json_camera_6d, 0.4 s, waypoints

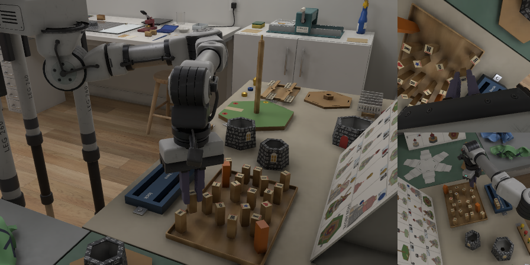R -13 122 742, 1 90 44, -95 14 -28, 15. Camera 495, 0 -90 -43
{"arm": {"position": [-0.013, 0.122, 0.742], "rotation": [0.314, 0.412, -0.855, -0.949, 0.142, -0.280], "gripper": 0.015}}

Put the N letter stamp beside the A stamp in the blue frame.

{"arm": {"position": [-0.032, 0.051, 0.793], "rotation": [-0.130, 0.434, -0.892, -0.991, -0.055, 0.118], "gripper": 0.000}}
